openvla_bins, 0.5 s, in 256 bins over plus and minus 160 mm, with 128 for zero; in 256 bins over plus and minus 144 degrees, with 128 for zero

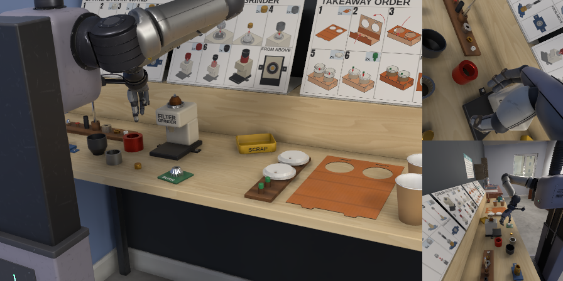R -205 -73 1553, 4 94 35, 3 -35 94, 51, tips 12 8 104, 20 71 105, 6 71 105, -8 34 55. Base. Camera 603, -5 -94 -35

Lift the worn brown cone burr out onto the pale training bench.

182 78 156 129 144 134 161 128 128 128 128 128 128 128 128 128 128 128 128 128 128 128
